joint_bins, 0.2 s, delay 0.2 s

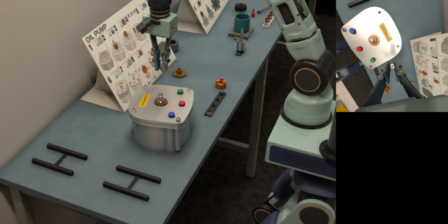R joints 7 26 0 97 0 57 -94, 526 -62 210, 0 -1 -100, 100 -5 0, 14. Torso joints 387. Base. Camera -125 1283 1101, 34 -73 -59, -91 -42 -1

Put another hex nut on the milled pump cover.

127 137 135 120 122 128 70 13 128 128 128 128
